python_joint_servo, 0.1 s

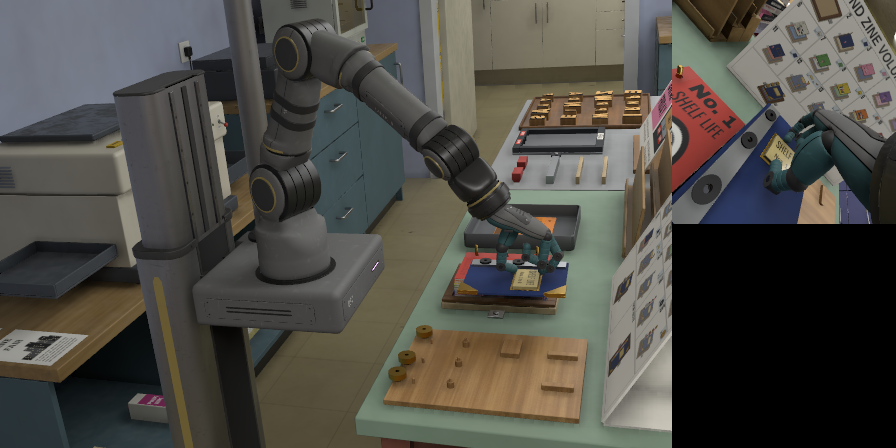R joints 26 14 -1 109 33 28 -53, 500 -156 82, -1 -3 -100, 100 1 -1, 18, tips 14 17 91, 14 59 92, 5 38 53. Torso joints 504. Base. Camera 635 -1274 588, -34 88 -34, 94 32 -10
arm.servo_j([0.445, 0.243, -0.011, 1.897, 0.571, 0.482, -0.919])
arm.gripper.move(0.018)
arm.move_thumb(0.014, 0.017, 0.091)
arm.move_index(0.014, 0.059, 0.092)
arm.move_middle(0.005, 0.038, 0.053)
torso.move(0.504)
base.move(0.000, 0.000, 0.000)

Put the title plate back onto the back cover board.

arm.servo_j([0.322, 0.110, -0.003, 2.065, 0.464, 0.392, -0.718])
arm.gripper.move(0.003)
arm.move_thumb(0.014, 0.024, 0.089)
arm.move_index(0.015, 0.050, 0.089)
